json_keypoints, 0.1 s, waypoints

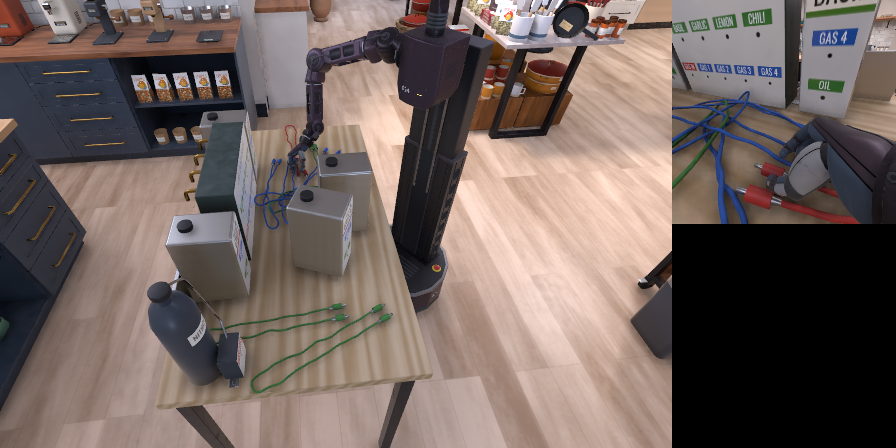R 418 -324 882, 37 54 -75, 84 -53 3, 15, tips 13 20 104, 13 59 105, 5 36 62, -8 34 56, -18 33 50. Base. Camera 1145 716 1830, -47 -52 -71, -74 68 0
{"arm": {"points": [373.5, -389.0, 972.0, 403.3, -314.3, 881.2, 432.8, -332.9, 882.3], "thumb": [12.6, 20.0, 104.1], "index": [12.5, 58.8, 105.3], "middle": [5.2, 36.3, 62.3], "ring": [-8.0, 33.6, 55.7], "little": [-17.7, 32.9, 50.2]}, "base": [0.0, 0.0, 0.000]}

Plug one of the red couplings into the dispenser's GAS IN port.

{"arm": {"points": [373.9, -389.0, 966.5, 403.0, -314.2, 875.5, 432.7, -332.7, 876.5], "thumb": [12.6, 20.1, 104.1], "index": [12.2, 58.7, 105.2], "middle": [5.2, 36.5, 61.5], "ring": [-8.0, 33.6, 55.8], "little": [-17.5, 33.0, 50.5]}}
